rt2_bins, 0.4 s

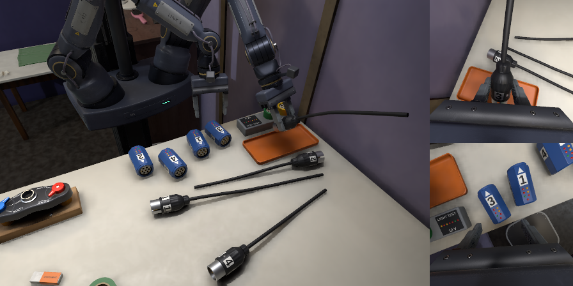R 412 108 80, 21 -9 -97, -45 -89 -1, 81. L 618 242 104, 57 8 -81, 4 -100 -7, 41. Camera 1047 -342 646, -60 44 -67, 59 81 1

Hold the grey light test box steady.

0 137 138 135 147 163 59 66 108 168 143 123 80 123 252
